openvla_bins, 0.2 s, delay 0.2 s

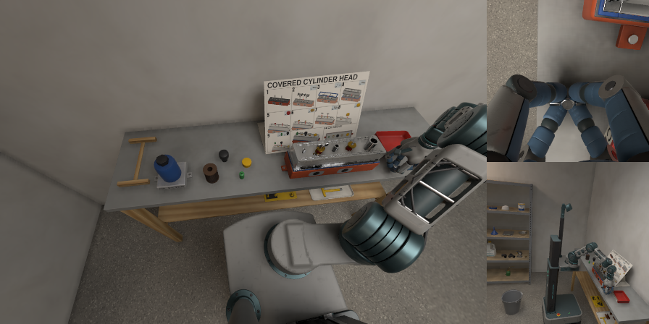R 633 18 782, 0 53 85, 53 -72 45, 10, tips 0 -15 157, 15 0 157, 0 14 157, -14 0 157. Base. Head -10 58. Camera 697, 0 -53 -85

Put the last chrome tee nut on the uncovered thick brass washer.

128 124 121 129 128 126 0 128 128 128 128 128 128 128 128 128 128 128 128 128 128 128 128 128
